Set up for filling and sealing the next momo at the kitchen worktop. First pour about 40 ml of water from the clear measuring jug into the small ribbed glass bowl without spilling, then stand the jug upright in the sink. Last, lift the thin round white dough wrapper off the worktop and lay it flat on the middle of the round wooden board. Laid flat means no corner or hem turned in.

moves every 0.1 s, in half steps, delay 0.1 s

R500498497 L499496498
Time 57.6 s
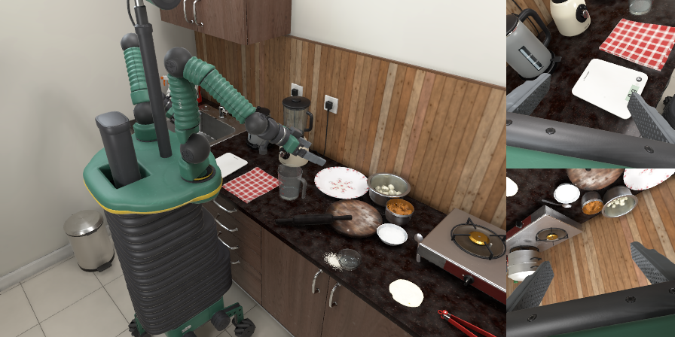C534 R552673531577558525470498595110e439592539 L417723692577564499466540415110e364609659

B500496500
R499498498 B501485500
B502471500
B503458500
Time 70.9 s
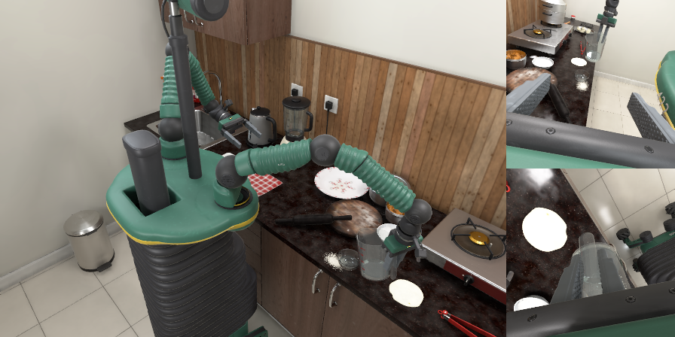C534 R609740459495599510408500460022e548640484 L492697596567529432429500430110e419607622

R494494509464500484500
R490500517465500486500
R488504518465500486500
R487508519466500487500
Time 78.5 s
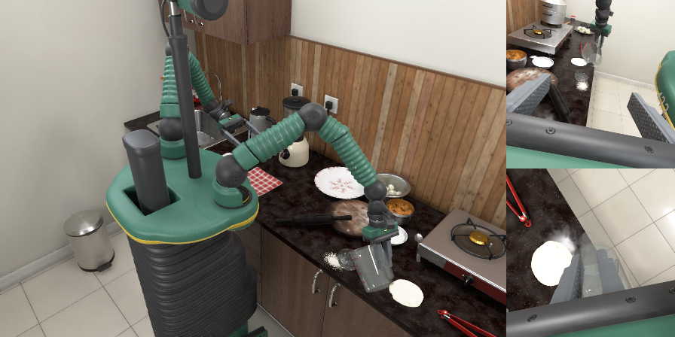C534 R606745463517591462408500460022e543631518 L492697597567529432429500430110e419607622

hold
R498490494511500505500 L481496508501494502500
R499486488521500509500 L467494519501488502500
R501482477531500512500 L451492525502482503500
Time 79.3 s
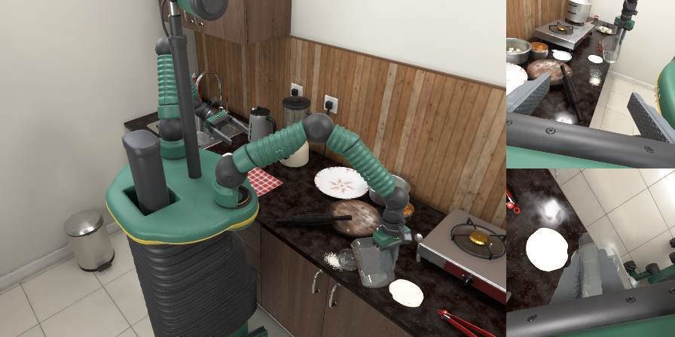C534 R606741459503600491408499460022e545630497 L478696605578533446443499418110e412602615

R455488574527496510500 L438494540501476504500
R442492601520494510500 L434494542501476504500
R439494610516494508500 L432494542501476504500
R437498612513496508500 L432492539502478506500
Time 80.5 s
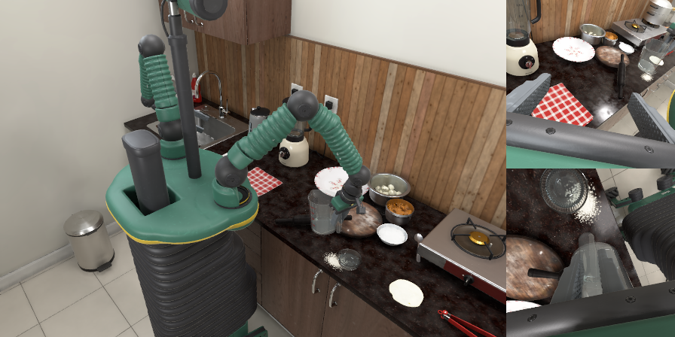C534 R572742519486596524413499450022e534615506 L439692628590544493493498400110e402596599

R440498605513494508500 L434492535501476504500
R441498604513494508500 L435494537502476506500
R443498602512494506500 L438492534502476506500
R448498592512494506500 L447492528502480503500
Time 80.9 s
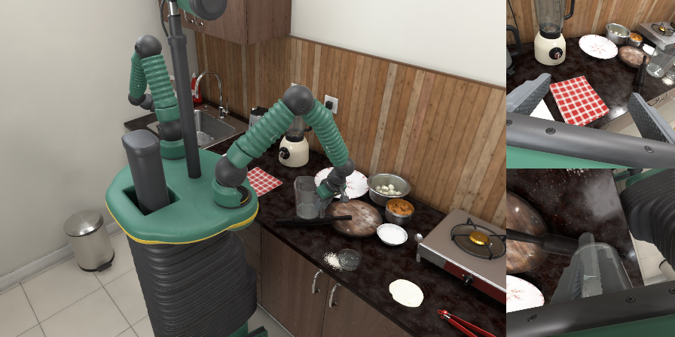C534 R560742541480593530415499447022e531614512 L425691636587548509511499401110e399596597

R456498576511496505500 L456494521502484503500e487500492
R474496543508498504500 L474496511
hold
hold
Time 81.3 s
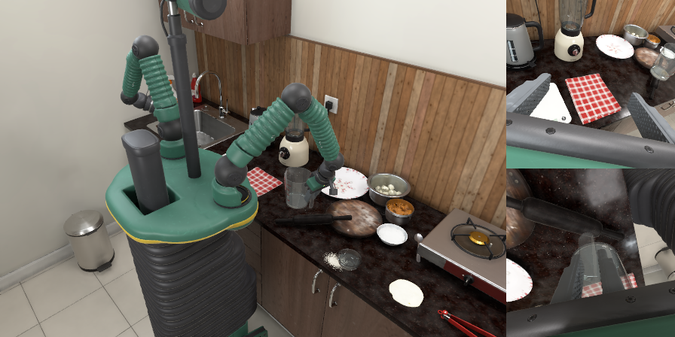C534 R553742554477591535416500445022e530614516 L418690640585549518520500402110e397596595

hold
R500496497
R499496498
hold
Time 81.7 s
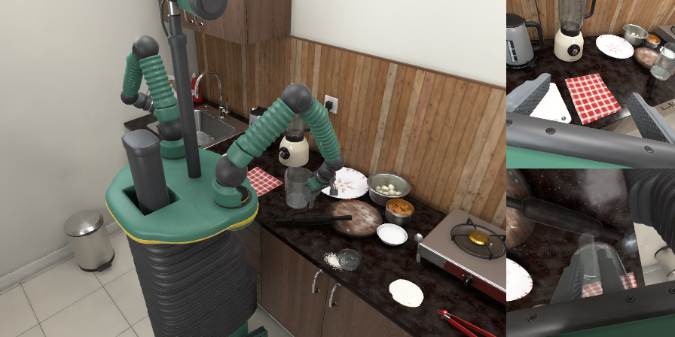C534 R553743554477591535416500445022e530614516 L418690640585549518520500402110e397596595

R500498497
hold
hold
hold
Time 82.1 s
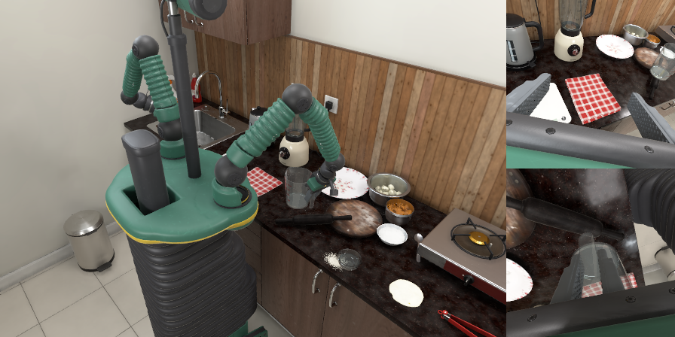C534 R553743554477591535416500445022e531614516 L418690640585549518520500402110e397596595

hold
hold
B500503500
B499509500
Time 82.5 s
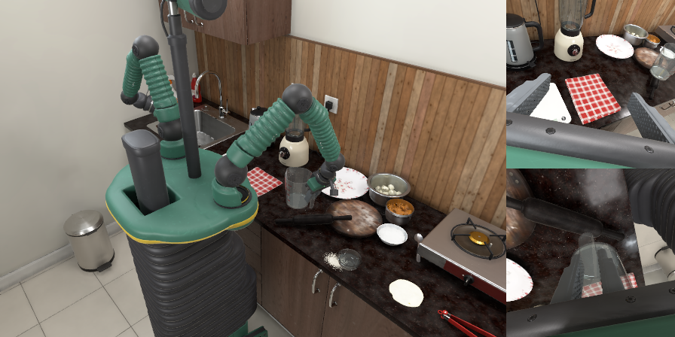C534 R553743554477591535416500445022e531614516 L418690640585549518520500402110e397596595

B499518500
B499525500
B498532500
B497539500
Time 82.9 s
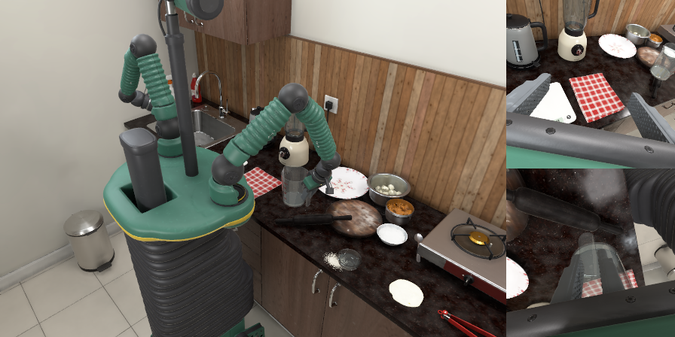C534 R548743559476591535416500445022e526614521 L414690644585549518520501402110e392596601

B497545500
B497550500
B497555500
B497559500
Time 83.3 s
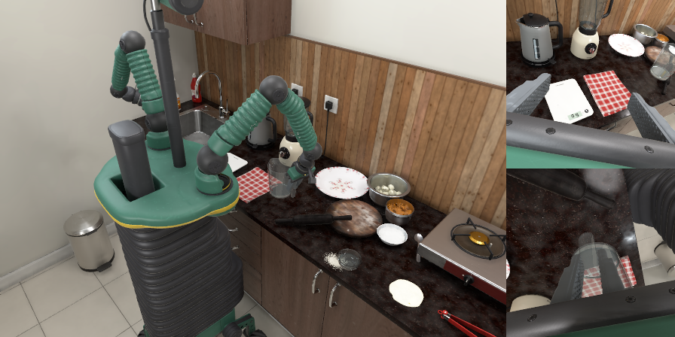C534 R533743575477591535416500445022e512614535 L398690660585549518520500402110e379596615

B496563500
B496566500
B496569500
B495570500
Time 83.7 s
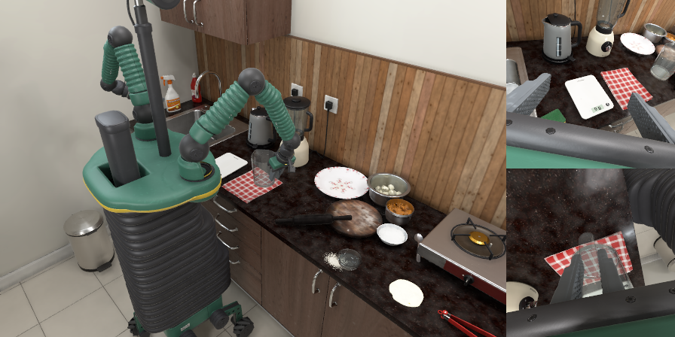C534 R515743595477591535416500445022e494614555 L380690681585549518520500402110e360596635

B495571500
B496572500
B496571500
B495569500
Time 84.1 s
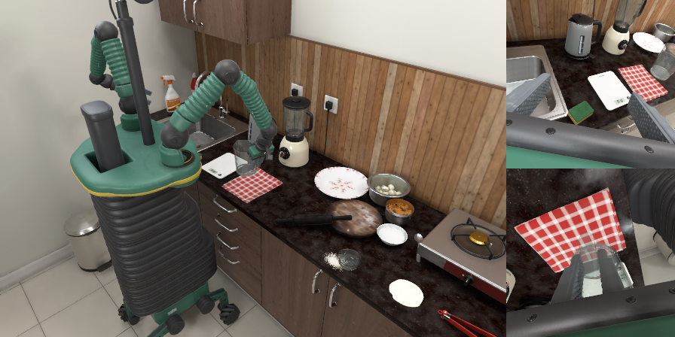C534 R493743618477591535416500445022e473614577 L358690704585549518520500402110e339596657

L499498498 B496567500
R499496496503500500500 B496564501
B496561501
B496556500
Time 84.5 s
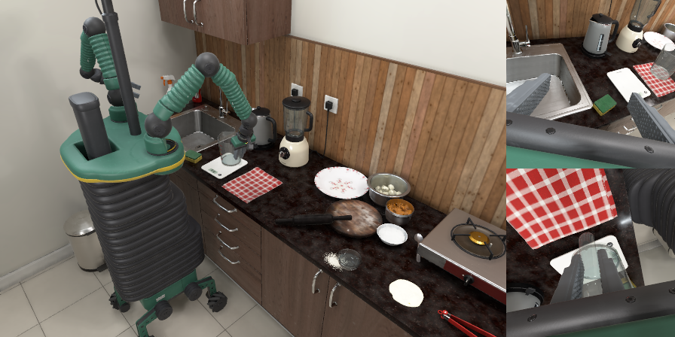C534 R473743640477591535417500445022e453614599 L337691726585549518520500402110e319596679

R501496494 B497551500
B498546500
B498540500
B498534500
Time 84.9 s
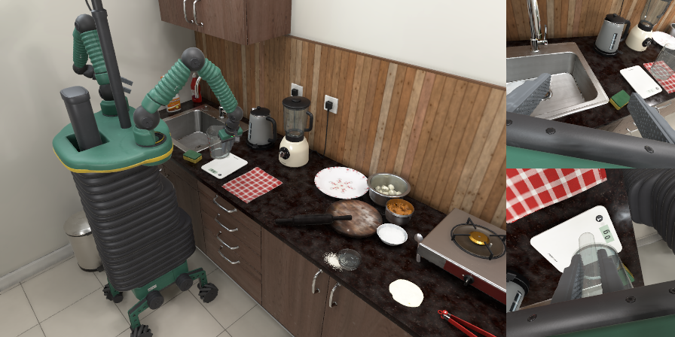C534 R458743656477591535417500445022e437614615 L322691742585549518520500402110e304596695

B498527500
B499520500
B499512500
B499505500
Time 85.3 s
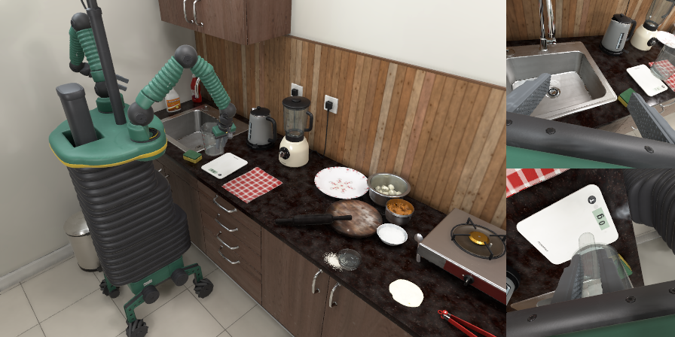C534 R450742664477591535417500445022e429614624 L315691750585549517520500402110e295596704

hold
B500501500
B500503500
B500504500
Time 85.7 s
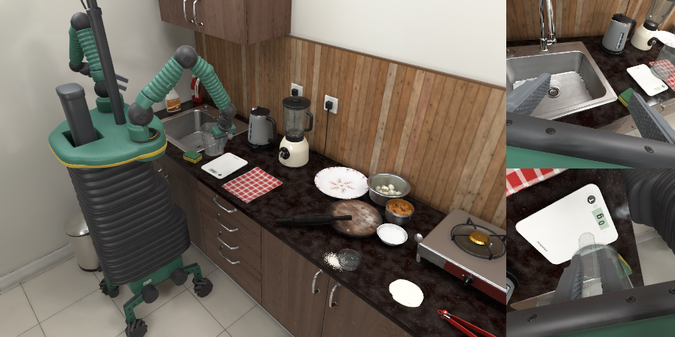C534 R450743663477591535416500445022e428614625 L315690749585549518520500402110e294596705

B500505500
B500506500
B500506500
B500507500
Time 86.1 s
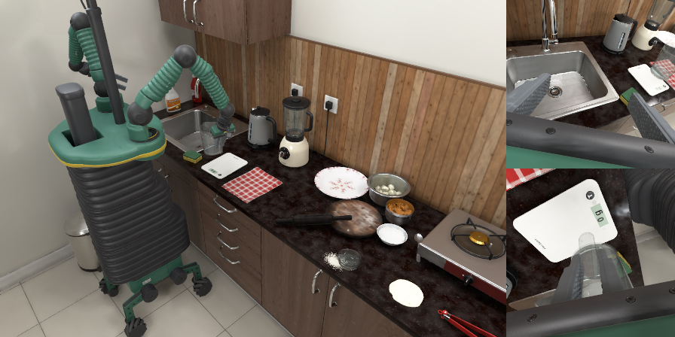C534 R448743666477591535417500445022e426614627 L313690751585549518520500402110e292596707

B499508500
B499508500
B499508500
B500509500
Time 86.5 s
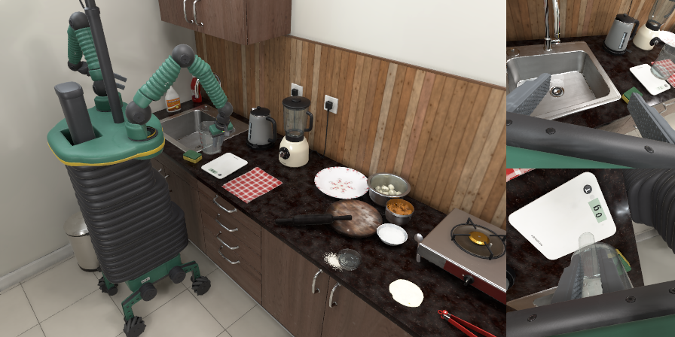C534 R446743668477591535417500445022e424614629 L311690754585549518520500402110e290596710

B500510500
B499511500
B499511500
B499511500
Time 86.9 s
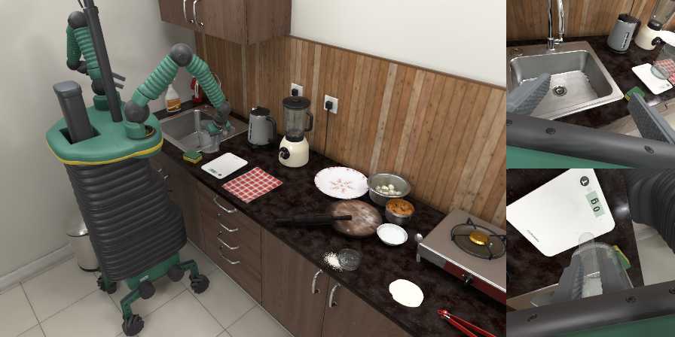C534 R443743671477591535417500445022e421614633 L308690757585549518520500402110e287596713

B499510500
B499510500
B500510500
B500510500
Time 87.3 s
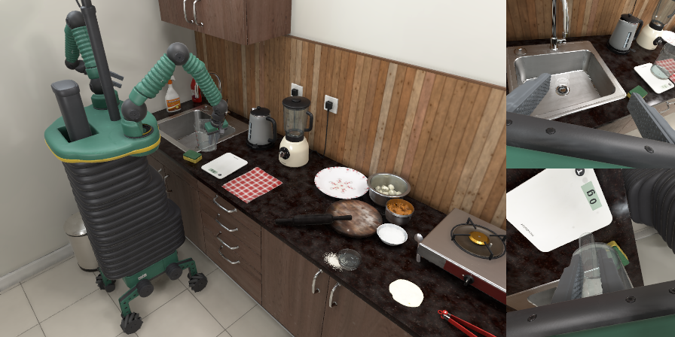C534 R440743675477591535417500445022e418614636 L305690760585549518520500402110e284596716

B500510500
B499510500
B499509500
B499508500
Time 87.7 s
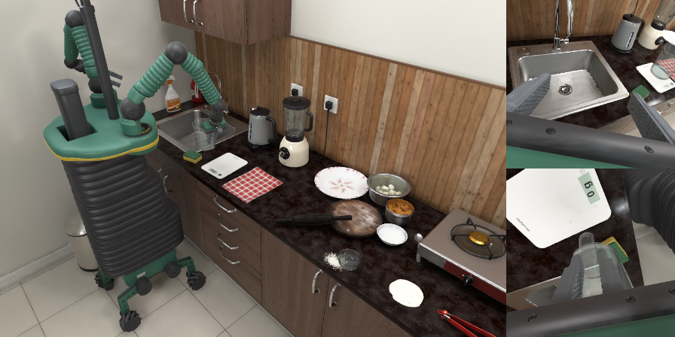C534 R437743678477591535417500445022e415614639 L302690764585549518520500402110e281596719

B500507500
B500506500
B500505500
B500505500
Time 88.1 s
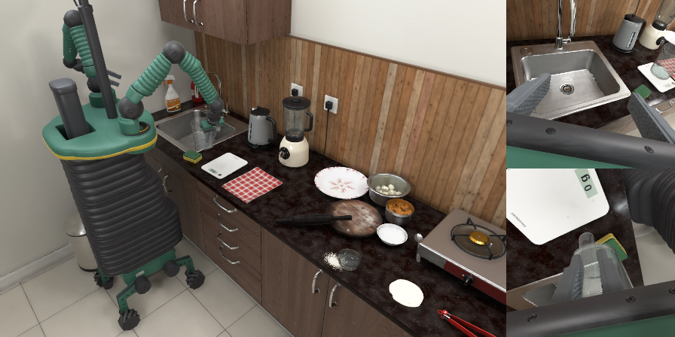C534 R435743680477591535417500445022e413614642 L300691766585549518520500402110e279596722

B500504500
hold
B500501500
hold
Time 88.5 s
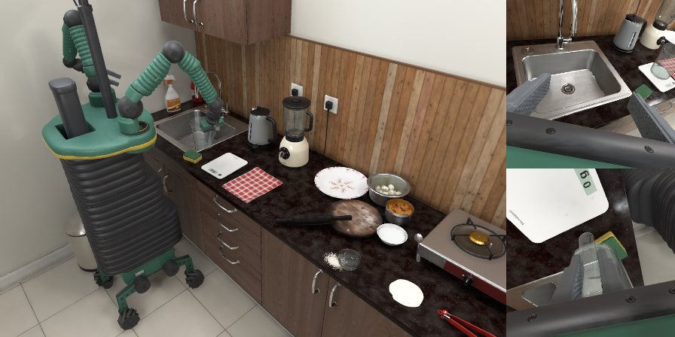C534 R434743681477591535417500445022e412614643 L299691767585549518520500402110e278596723

hold
B499501500
hold
B500502500
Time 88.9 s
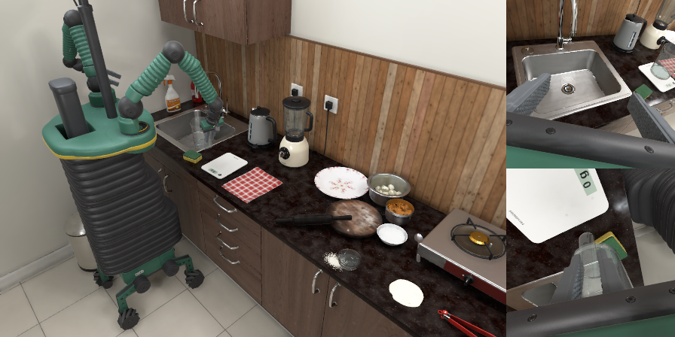C534 R434743681477591535417500445022e411614643 L299690767585549518520500402110e278596723

B500502500
B500503500
B500503500
B500503500
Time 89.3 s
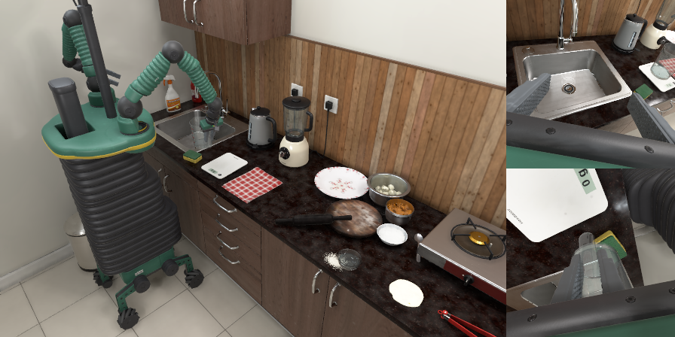C534 R433743682477591535417500445022e411614644 L298690768585549518520500402110e277596724

B500503500
B500504500
B500505500
B499505500
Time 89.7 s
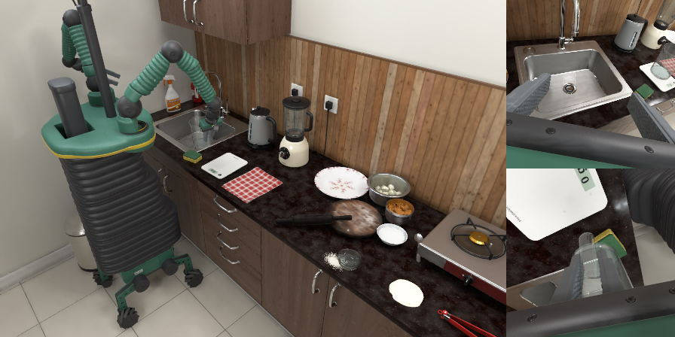C534 R432743683477591535417500445022e410614645 L297690769585549518520500402110e276596725

B499505500
B500505500
B500505500
B500499500
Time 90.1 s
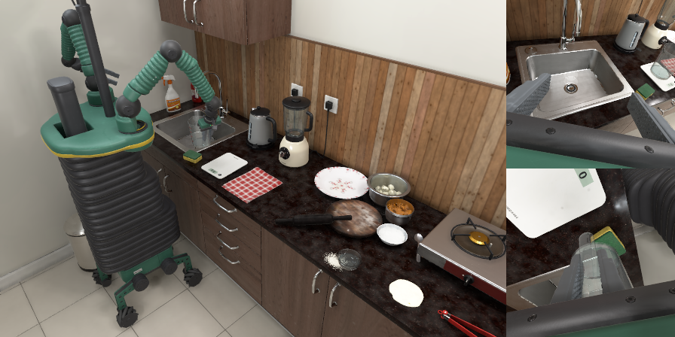C534 R430743685477591535417500445022e408614646 L295690771585549518520500402110e274596726

hold
hold
hold
hold
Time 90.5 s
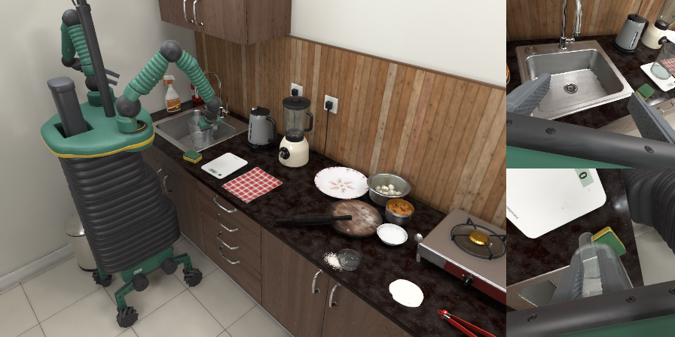C534 R431743684477591535417500445022e408614646 L296690770585549518520500402110e274596726

hold
hold
hold
hold
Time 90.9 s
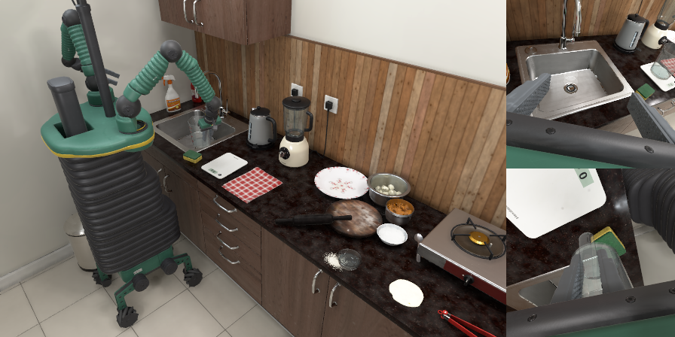C534 R431743685477591535417500445022e408614646 L296690770585549518520500402110e275596726

hold
hold
hold
hold
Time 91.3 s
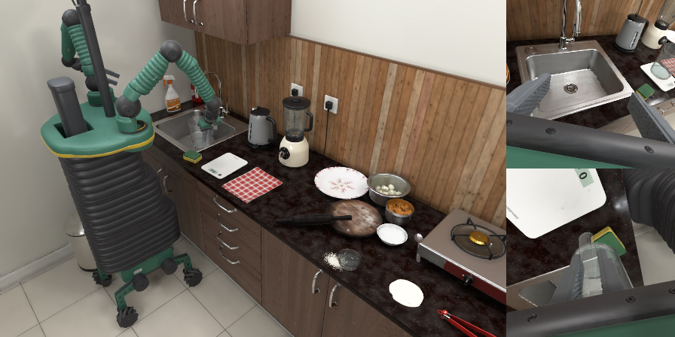C534 R431743684477591535417500445022e408614646 L296690770585549518520500402110e275596726

hold
hold
hold
B500498500
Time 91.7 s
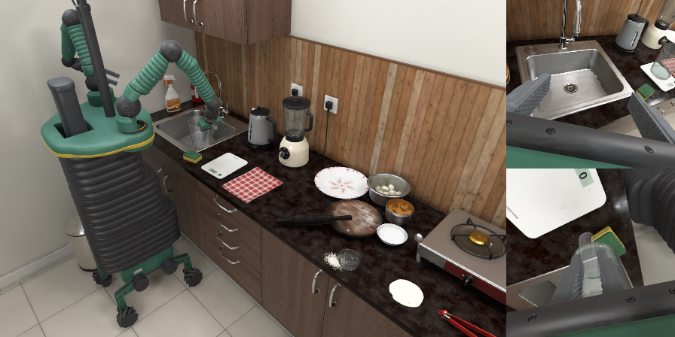C534 R431743684477591535417500445022e408614646 L296690770585549518520500402110e275596726

B500496500
B500495500
B500496500
R498498501 B500501500
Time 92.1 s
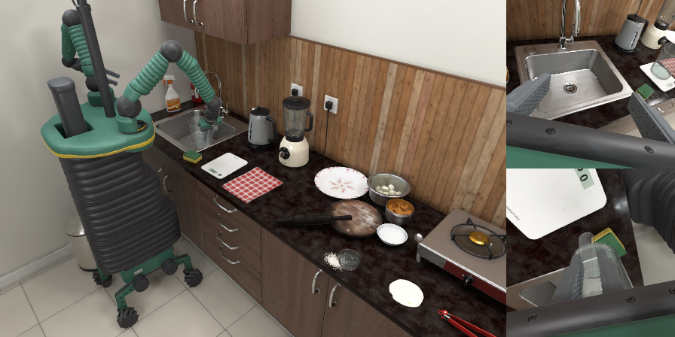C534 R432743683477591535417500445022e409614645 L297691769585549518520500402110e275596725

R487500527
R473504561
R461508590
R459510601
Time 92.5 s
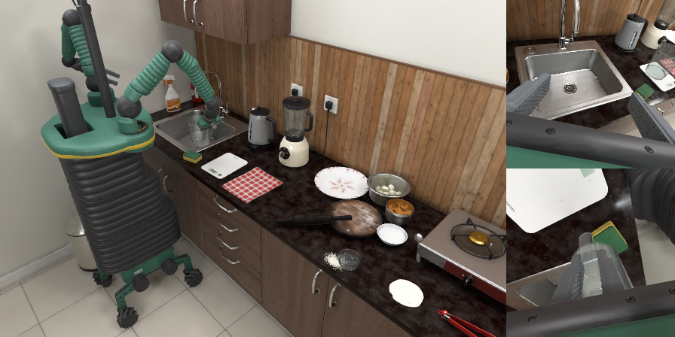C534 R429744692477591535416500445022e409615648 L296690769585549518520500402110e275596725

R459510604
R459512601
R457512602
R459510604
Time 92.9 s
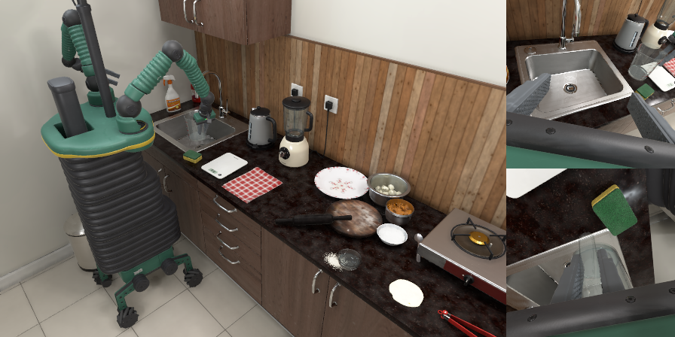C534 R420748713477591535416500445022e407618660 L296691770585549518520500402110e275596725

R459510604
R459512604
R459512604
R460510602
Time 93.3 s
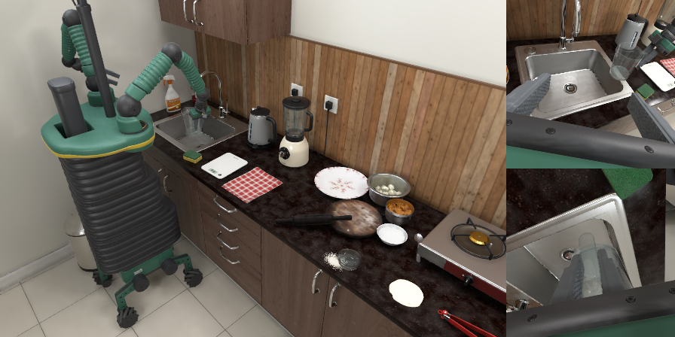C534 R411751735477591535417500445022e402624673 L296691770585549518520500402110e275596725

R460510602
R460512602
R461514600
R461522597
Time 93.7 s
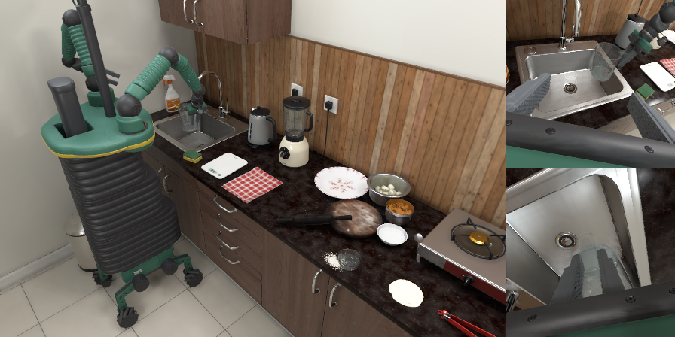C534 R402755757477591535417499445022e395632687 L296691770585549518520500402110e275596725

R467546581
R472574560
R480594537
R487602519
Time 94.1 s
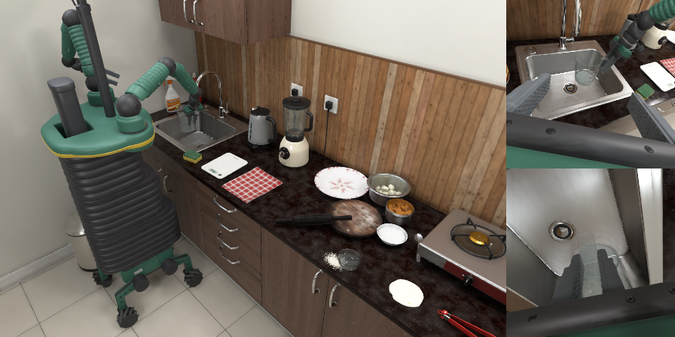C534 R394767773477591534417499445022e388647698 L296691770585549518520500402110e275596725

R495608506
R498606501
R500596497
R502578496
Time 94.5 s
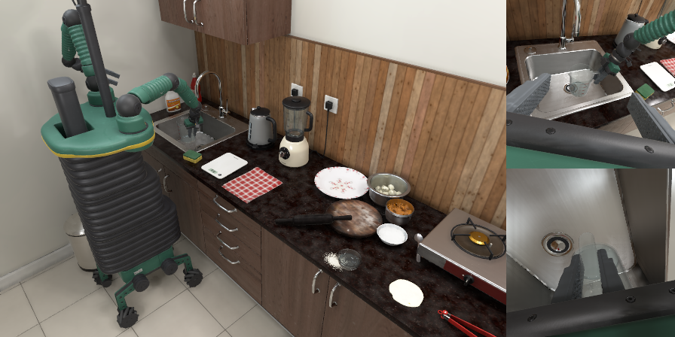C534 R392790775476591535417499445022e388668701 L296691770585549518520500402110e276596725

R505544497
R505514497
hold
hold
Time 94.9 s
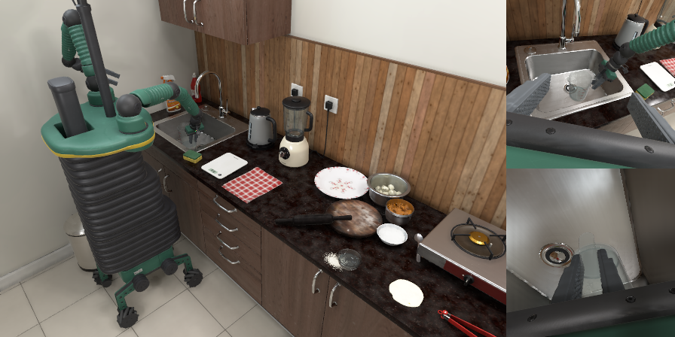C534 R393799775477591535417500445022e388680701 L296691770585549518520500402110e275596725

hold
R500494497
R500496497
R500504497e503510498 L499506496e500512503
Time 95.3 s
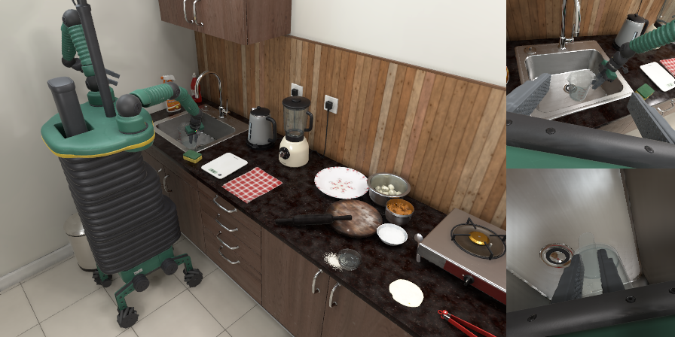C534 R393799775477591535417500445022e388680701 L296691770585549518520500402110e275596725

R500522497e503528498 L499524496e500528503
R499538498e502542499 L499538496e498542504
R499544498e502550499 L500544497e496546505
R499540498e502546499 L500544497e497546502
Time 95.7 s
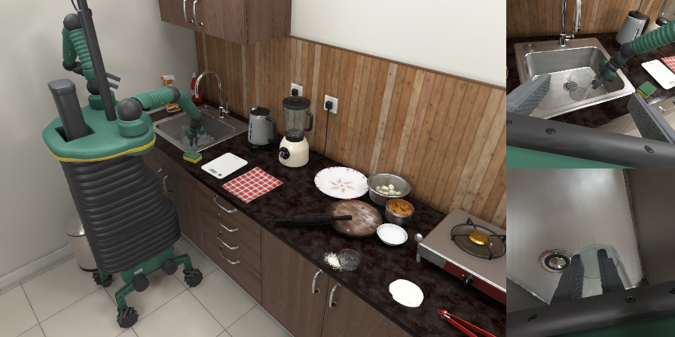C534 R393805775477591535416500445022e388686700 L296697769585549518520500402110e275601725

R500530497e503534500 L499534496e502542499
R500512497e503520500 L499516496e503524498
L499500496
hold
